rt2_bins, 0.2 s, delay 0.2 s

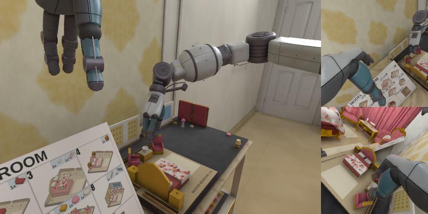R 657 126 923, -3 6 -100, -48 87 6, 20, tips 21 29 153, 23 87 155, 9 54 92. L 464 453 1228, 0 0 -100, -100 0 0, 119, tips 22 14 152, 30 -130 154, 6 -130 154. Base. Camera 130 564 1287, 70 -63 -34, -65 -76 5

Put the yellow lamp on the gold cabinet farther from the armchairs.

0 115 94 128 127 128 140 209 128 128 128 128 128 128 128 128 128 128 128 128 128 128 128 0 128 128 128 128 128 128 128 128 128 128 128 128
